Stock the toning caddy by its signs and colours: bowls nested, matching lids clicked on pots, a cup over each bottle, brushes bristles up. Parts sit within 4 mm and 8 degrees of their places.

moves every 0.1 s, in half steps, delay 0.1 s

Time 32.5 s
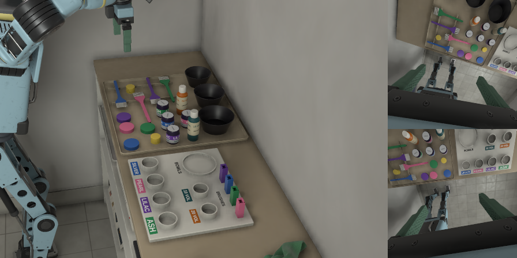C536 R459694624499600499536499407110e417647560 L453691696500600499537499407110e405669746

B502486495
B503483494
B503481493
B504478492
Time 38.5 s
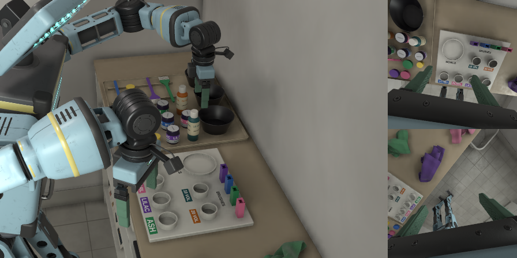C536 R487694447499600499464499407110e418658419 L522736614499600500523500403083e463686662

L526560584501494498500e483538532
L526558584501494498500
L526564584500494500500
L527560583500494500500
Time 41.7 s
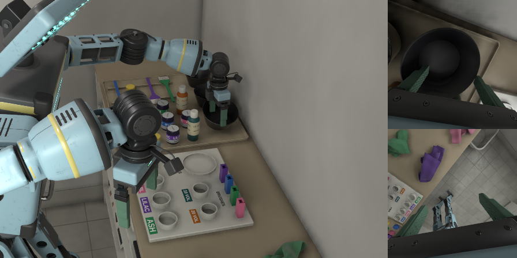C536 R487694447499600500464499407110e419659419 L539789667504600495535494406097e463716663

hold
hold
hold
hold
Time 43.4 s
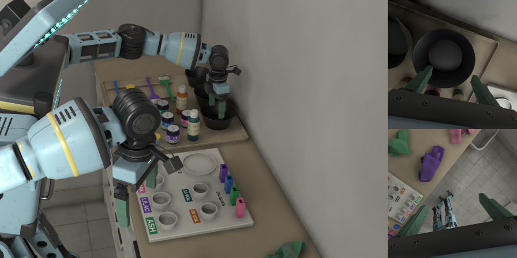C536 R487694447499600499464499407110e418658419 L537782670502600498536498407083e461713666

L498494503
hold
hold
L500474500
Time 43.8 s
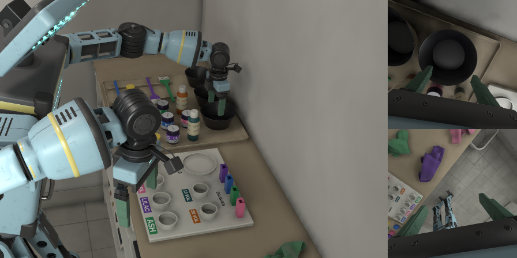C536 R487694447499600499464499407110e418659419 L537781671500600500536500407083e461712666

L500444500
L497418498
L487412494500502500482
L465434484500504500500e465462542
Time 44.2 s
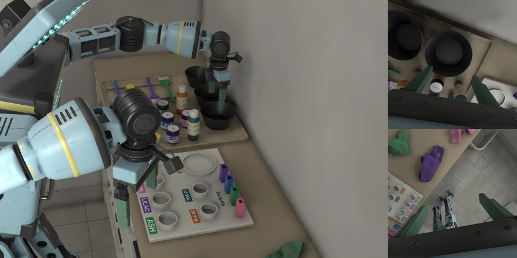C536 R487694447499600499464499407110e418659419 L536767671500600500536500407083e460707668

L441468473502506501500e447474554
L421496467499508502500e437492559
L413512461499508502500e432502556
L406524457499510502500e432506551
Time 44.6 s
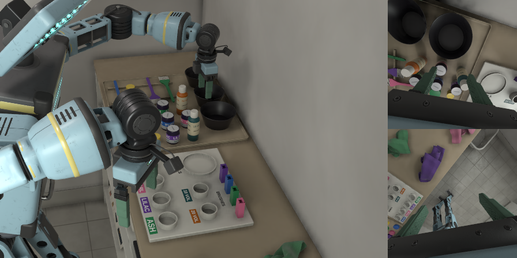C536 R487694447499600500464499407110e418658419 L523761665500600500531500405065e450701678

L406528457500510500500
L406526457500510500500
L406524457499510502500
L405526456499510502500
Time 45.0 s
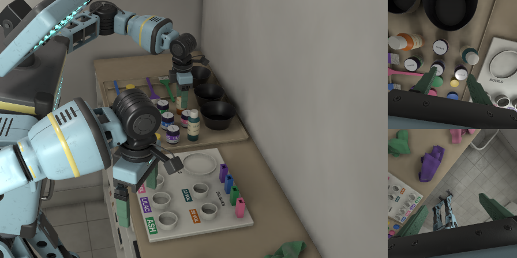C536 R487694447499600500464499407110e418659419 L503766656501600501524501403065e435703688

L405526456499508502500
L406526457499508502500
L408526458499510502500e456502516
L408526458499510502500e461500512
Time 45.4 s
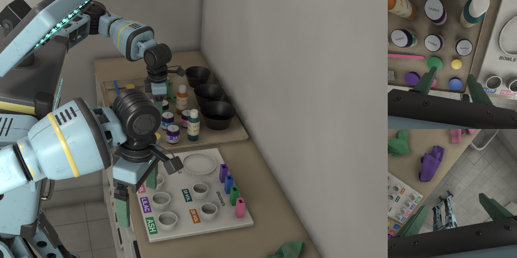C536 R487694447499600500464499407110e418659419 L482772646500600501518501402065e424705693

L408528458499510502500
L423548463499508502500
L447572475
L470576487500502500500
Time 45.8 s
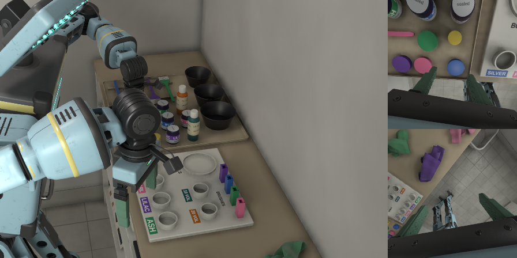C536 R487694447499600499464499407110e418658419 L465780638500600500511500401065e417706695

L489562495
L498540499
L500516500
hold
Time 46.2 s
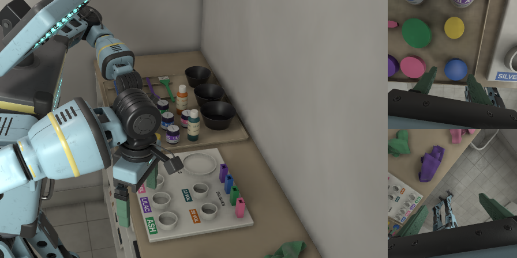C536 R487694447499600499464499407110e418658419 L462792637500600501510501401065e418711694

hold
L503516495
L504532491498500499500
L503538492
L502534497
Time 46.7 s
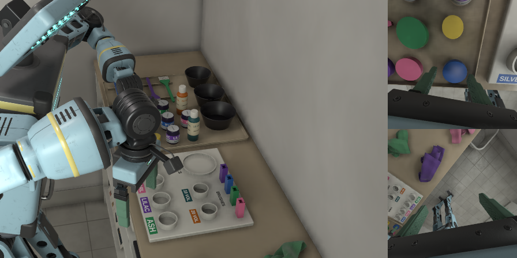C536 R487694447499600499464499407110e418658419 L462795636500600500511500401065e420712694

L501522498
L500510500
L500504500
L500504500499500502460
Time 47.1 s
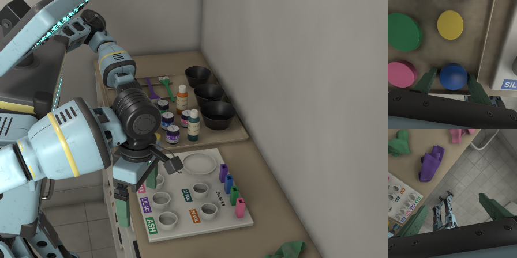C536 R487694447499600499464499407110e418658419 L463800635500600500510500401065e422714693

L500504500499500502460
L500504500500502500460
L501504498500502500490
L500504500500500500490
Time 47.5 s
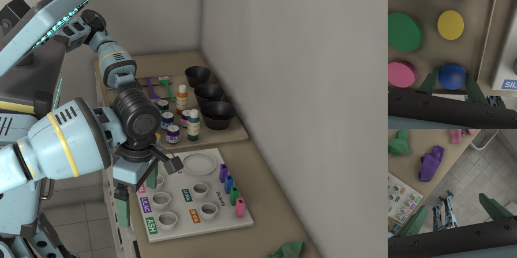C536 R487694447499600499464499407110e418658419 L463800635500600500510500400054e422714693

L500504500500500500490
hold
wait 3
L500478500e498486503
L505450503
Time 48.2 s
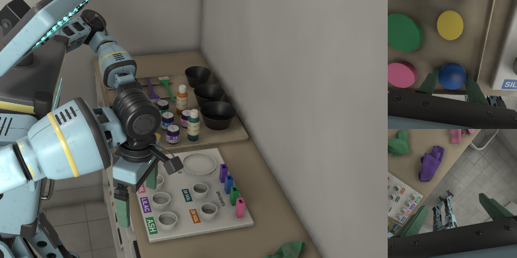C536 R487694447499600499464499407110e418658419 L462800635499600500510500400054e422714693

L524434521
L546432540
L563444554
L572456562
